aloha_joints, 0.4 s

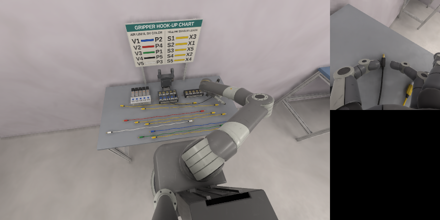R joints 66 89 60 89 70 -84 37, 636 -432 887, 21 -65 -73, -89 -44 14, 24, tips 0 -25 158, 30 124 157, 0 23 160, -30 120 161. Torso joints 910. Base. Camera 7 146 1763, 51 -8 -86, -15 -99 0
[1.157, 1.545, 1.040, 1.555, 1.224, -1.468, 0.643, 0.16, 0.000, -0.025, 0.158, 0.030, 0.124, 0.157, 0.000, 0.023, 0.160, -0.030, 0.120, 0.161, 0.910, 0.000, 0.000, 0.000]

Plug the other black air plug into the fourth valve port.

[1.149, 1.582, 1.024, 1.533, 1.180, -1.459, 0.659, 0.16, 0.000, -0.024, 0.157, 0.030, 0.124, 0.157, 0.000, 0.023, 0.160, -0.030, 0.125, 0.156, 0.905, 0.000, 0.000, 0.000]
